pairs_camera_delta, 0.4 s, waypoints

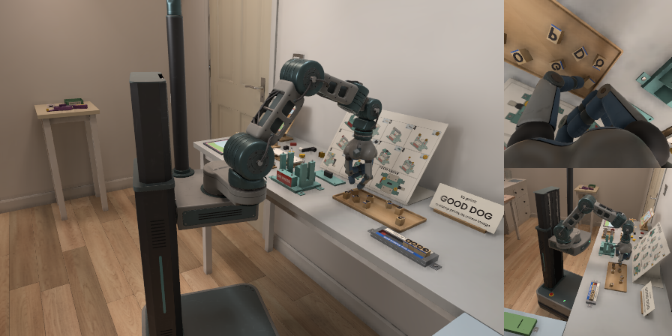R 366 49 1230, -2 93 36, -34 -34 87, 26, tips 0 -23 157, -23 0 94, 0 22 158, 16 0 122. Base. Camera 528, 2 -93 -36

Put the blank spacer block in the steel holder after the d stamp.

position x=-3 y=+22 z=+7 rotation rx=+0.2 ry=+0.1 rz=-0.1 grip=+1 thumb thumb_x=+0 thumb_y=+0 thumb_z=+0 index index_x=-1 index_y=+0 index_z=+4 middle middle_x=+0 middle_y=+0 middle_z=+0 ring ring_x=+8 ring_y=+0 ring_z=-16 | base forward=+0 left=+0 turn_left=+0.0
